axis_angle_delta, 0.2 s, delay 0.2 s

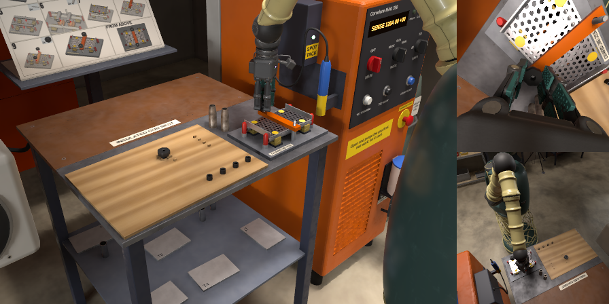R 674 -406 89, 1 0 -100, -22 98 0, 31. Camera 124 692 646, 45 -73 -52, -85 -52 -1

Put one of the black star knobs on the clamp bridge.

position: -0.1 0.0 -0.2; rotation: 0.02 0.04 -1.00 13.0; gripper: 0.0
